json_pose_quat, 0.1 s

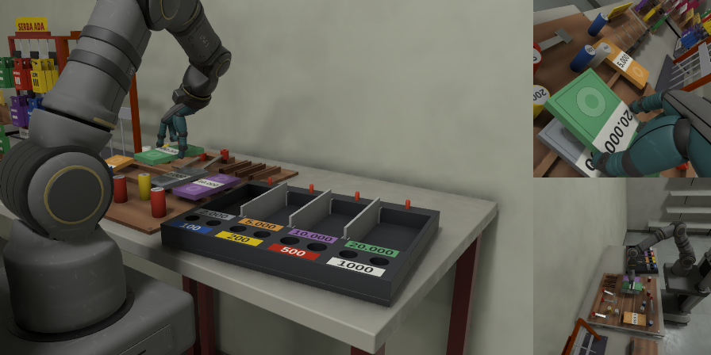R 458 235 83, 0 -5 -100, 5 100 -5, 27, tips 19 24 106, 18 97 101, 5 30 60. Base. Camera -214 -521 324, 76 59 -29, 61 -79 -1
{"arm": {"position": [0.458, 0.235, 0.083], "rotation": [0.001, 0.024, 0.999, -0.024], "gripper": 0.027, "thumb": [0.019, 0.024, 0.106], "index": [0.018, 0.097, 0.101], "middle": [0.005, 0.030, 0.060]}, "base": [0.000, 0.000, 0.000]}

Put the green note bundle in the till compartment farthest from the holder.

{"arm": {"position": [0.457, 0.236, 0.084], "gripper": 0.012, "thumb": [0.020, 0.038, 0.102], "index": [0.018, 0.087, 0.105]}, "base": [-0.005, -0.053, 0.000]}
